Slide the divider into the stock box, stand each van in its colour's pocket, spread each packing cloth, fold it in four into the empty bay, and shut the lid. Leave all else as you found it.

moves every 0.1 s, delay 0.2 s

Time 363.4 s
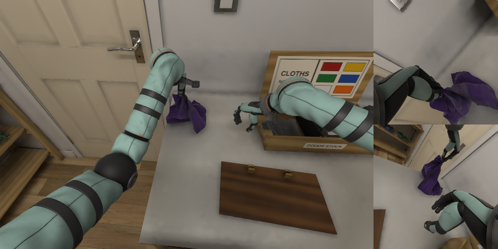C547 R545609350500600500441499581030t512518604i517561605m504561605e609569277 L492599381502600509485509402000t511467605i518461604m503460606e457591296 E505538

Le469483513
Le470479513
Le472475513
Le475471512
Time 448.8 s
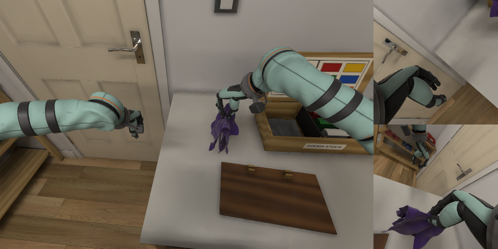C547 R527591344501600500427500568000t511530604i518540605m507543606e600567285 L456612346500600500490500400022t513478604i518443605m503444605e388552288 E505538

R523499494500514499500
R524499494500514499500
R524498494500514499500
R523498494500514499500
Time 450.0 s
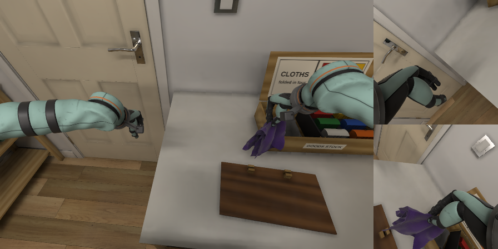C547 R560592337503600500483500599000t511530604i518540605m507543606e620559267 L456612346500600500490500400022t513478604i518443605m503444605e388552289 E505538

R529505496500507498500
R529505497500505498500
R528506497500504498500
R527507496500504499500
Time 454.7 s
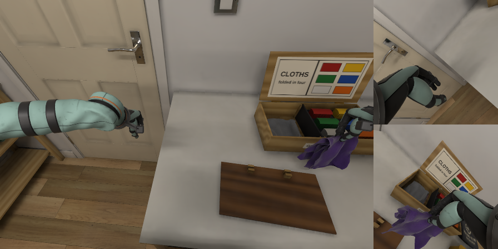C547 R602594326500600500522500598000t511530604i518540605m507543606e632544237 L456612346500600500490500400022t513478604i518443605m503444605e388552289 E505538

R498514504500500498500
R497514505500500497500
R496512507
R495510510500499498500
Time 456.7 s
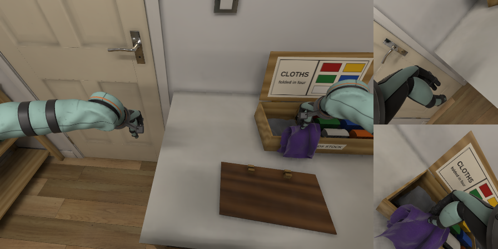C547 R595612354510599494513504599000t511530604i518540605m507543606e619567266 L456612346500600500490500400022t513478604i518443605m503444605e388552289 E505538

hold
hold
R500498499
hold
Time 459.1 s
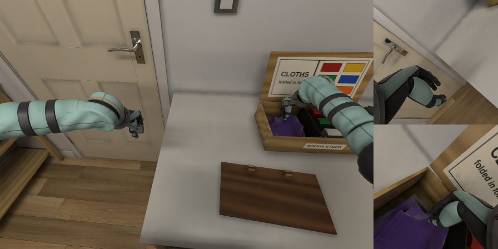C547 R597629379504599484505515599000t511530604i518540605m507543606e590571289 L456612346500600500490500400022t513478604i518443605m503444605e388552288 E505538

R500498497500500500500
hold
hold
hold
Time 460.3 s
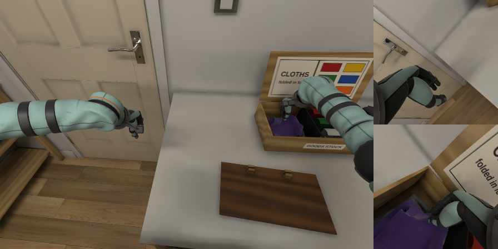C547 R597629379504599484505516599000t511530604i518540605m507543606e589571290 L456612346500600500490500400022t513478604i518443605m503444605e388552288 E505538

Rt505525489i498487493m497491495
Rt503513495i499498498m497498497
Rt502498499i500512501m497508499
Rt503493500i500515501m498512499
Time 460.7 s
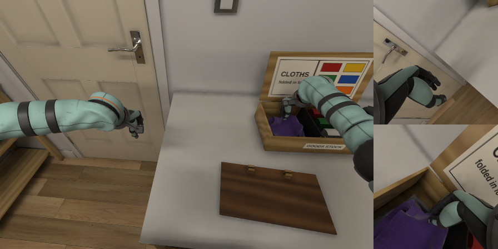C547 R597629379504599484505516599000t510530604i518540605m506543606e589571290 L456612346500600500490500400022t513478604i518443605m503444605e388552288 E505538

Rt503490501i500515500m498512500
Rt501492501i500508500m499507500
Rt500497501
Ri500499500
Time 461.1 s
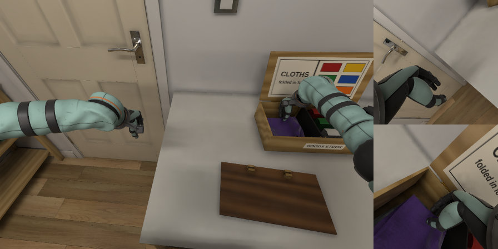C547 R597629379504599484505516599020t513523604i518556605m503556605e589571290 L456612346500600500490500400022t513478604i518443605m503444605e388552288 E505538

Ri500499500m500499500
R499497497
hold
hold
hold
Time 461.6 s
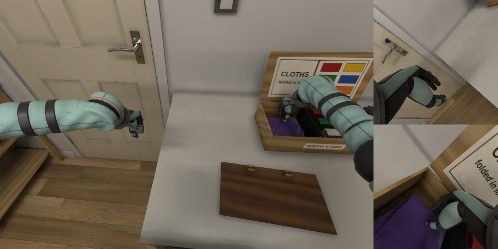C547 R597629379504599484505516599020t513523605i518556605m503555605e589571290 L456612346500600500490500400022t513478604i518443605m503444605e388552288 E505538

R500497498
hold
hold
R499498497
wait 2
R500494496501500500500
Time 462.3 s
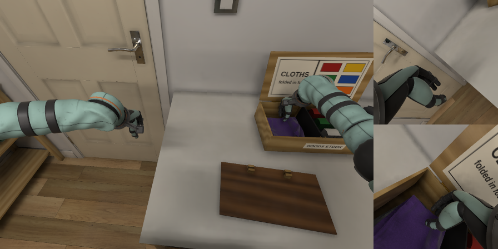C547 R597629379504599484505516599020t513523605i518556605m503555605e589571290 L456612346500600500490500400022t513478604i518443605m503444605e388552288 E505538

R500489495502500500500
R500484495503500501500
R500480493504500501500
R500478491505500501500
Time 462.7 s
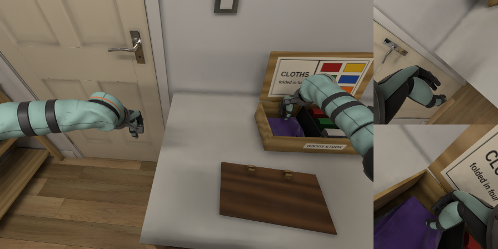C547 R597626378504599486505514599020t513523605i518556605m503555605e592571288 L456612346500600500490500400022t513478604i518443605m503444605e388552288 E505538

R501478489504500501500
R501478486504500502500
R502480485504500502500
R502482485503500501500
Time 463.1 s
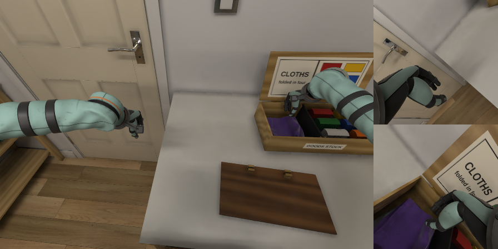C547 R597616374502600494505506600020t513523605i518556605m503555605e605570280 L456612346500600500490500400022t513478604i518443605m503444605e388552288 E505538

R501483486503500501500
R501486488502500501500
R501489491502500501500
R500492494
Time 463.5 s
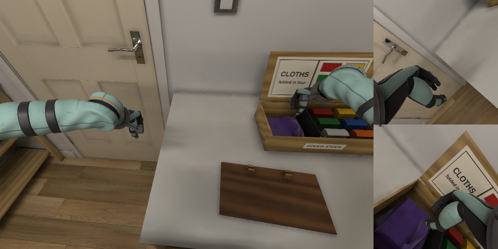C547 R598610369501600498505502600020t513523605i518556605m503555605e611569275 L456612346500600500490500400022t513478604i518443605m503444605e388552288 E505538

R500495496
R500497498500500501500
hold
hold
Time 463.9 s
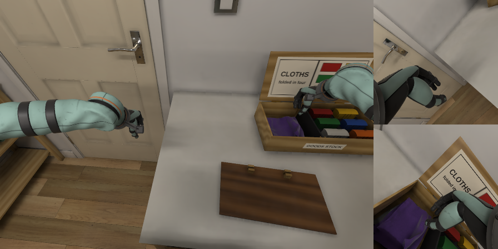C547 R598607368500600500505500600020t513523605i518556605m503555605e614568272 L456612346500600500490500400022t513478604i518443605m503444605e388552288 E505538

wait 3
R499499500
hold
R500498499
hold
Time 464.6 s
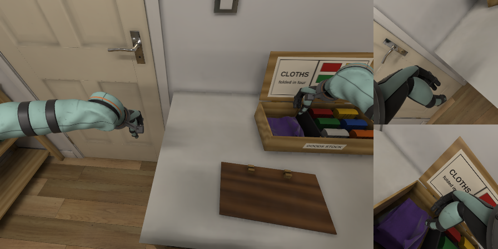C547 R598607368500600500505500600020t513523605i518556605m503555605e614568272 L456612346500600500490500400022t513478604i518443605m503444605e388552288 E505538

hold
R497502497
R495505496
R493507495
R493508494499500500500
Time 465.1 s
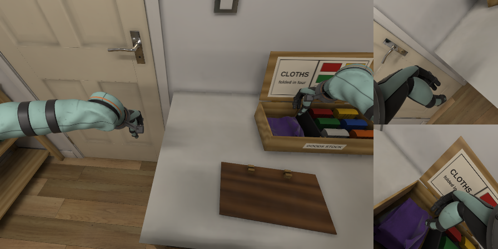C547 R597608367500600500505500600020t513523605i518556605m503555605e614568272 L456612346500600500490500400022t513478604i518443605m503444605e388552288 E505538

R493508494
R493507494
R493508494
R493508494499499500500
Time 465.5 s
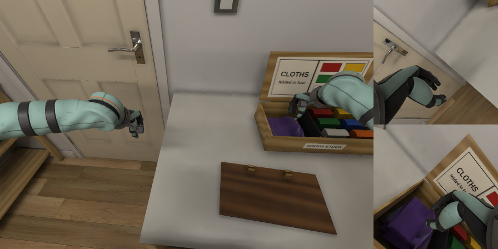C547 R594612365500600499505501600020t513523605i518556605m503555605e614570271 L456612346500600500490500400022t513478604i518443605m503444605e388552288 E505538

R493508494
R493508495499500500500
R494508495
R495509494
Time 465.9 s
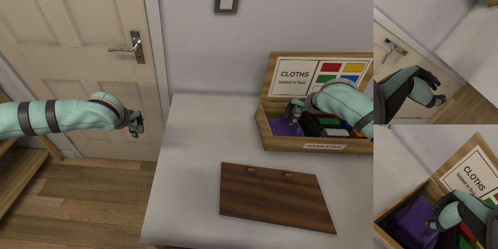C547 R591617363500600498504502600020t513523605i518556605m503555605e614572270 L456612346500600500490500400022t513478604i518443605m503444605e388552288 E505538

R497510495
R499510496
R500511497
R501511497
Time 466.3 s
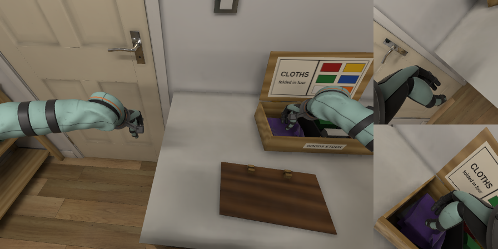C547 R590622361500600497505503600020t513523605i518556605m503555605e614575269 L456612346500600500490500400022t513478604i518443605m503444605e388552289 E505538

R503510497
R504509498
R507506498
R510503498
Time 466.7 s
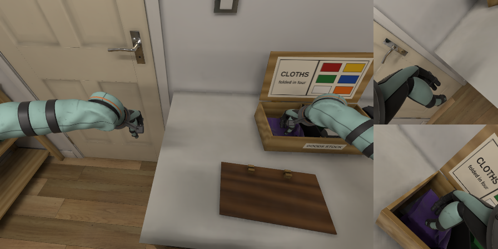C547 R591628361500600497505503600020t513523605i518556605m503555605e614577268 L456612346500600500490500400022t513478604i518443605m503444605e388552289 E505538

R512500498
R512498498
R512498498
R513499498
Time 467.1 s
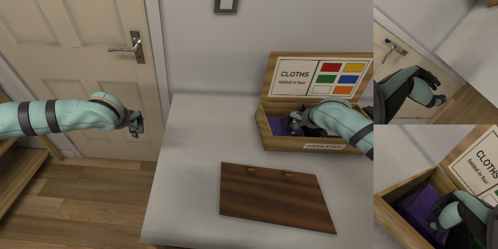C547 R595629360500600497505503600020t513523605i518556605m503555605e615578267 L456612346500600500490500400022t513478604i518443605m503444605e388552288 E505538

R513499498
R512499498
R512500499
R512501499
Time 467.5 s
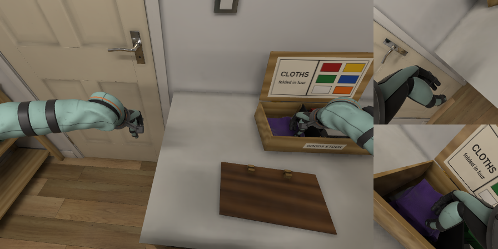C547 R601629360500600497504503600020t513523605i518556605m503555605e616577266 L456612346500600500490500400022t513478604i518443605m503444605e388552289 E505538

R510502498
R507503498
R504502499
R503501499
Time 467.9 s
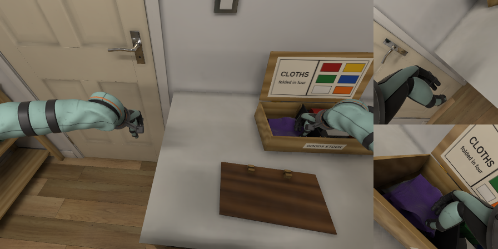C547 R606631360500600497504503600020t513523605i518556605m503555605e616577265 L456612346500600500490500400022t513478604i518443605m503444605e388552289 E505538

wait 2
R499498499
hold
R499498499
R497498499
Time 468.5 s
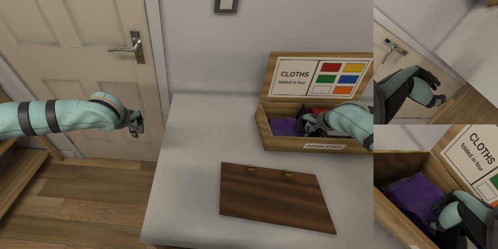C547 R607632360500600497504503600020t513523605i518556605m503555605e616577265 L456612346500600500490500400022t513478604i518443605m503444605e388552289 E505538

R495497499499500500500
R494493499
R494489500
R496487500500501500500
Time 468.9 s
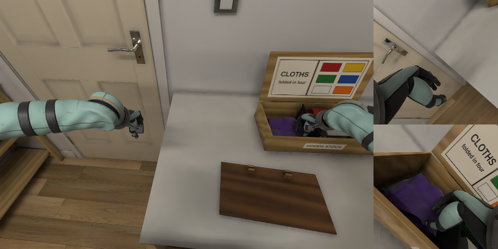C547 R605631360500600496504504600020t513523605i518556605m503555605e616577265 L456612346500600500490500400022t513478604i518443605m503444605e388552289 E505538

R497485499
R498484500
R498484501
R498485502
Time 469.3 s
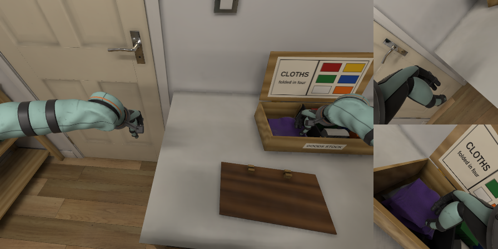C547 R604626360500600496505504600020t513523605i518556605m503555605e617575265 L456612346500600500490500400022t513478604i518443605m503444605e388552289 E505538

R497485503
R497485504501500500500e498492506
R497485504
R497486504
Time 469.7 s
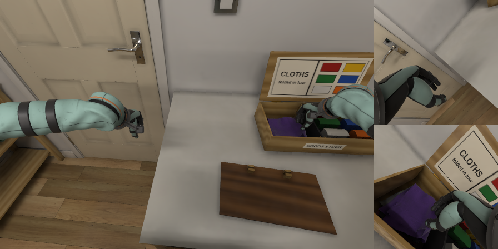C547 R603619362500600497505503600020t513523605i518556605m503555605e617572267 L456612346500600500490500400022t513478604i518443605m503444605e388552288 E505538

R497486504501500500500
R496486505
R496486505501500500500
R497486505
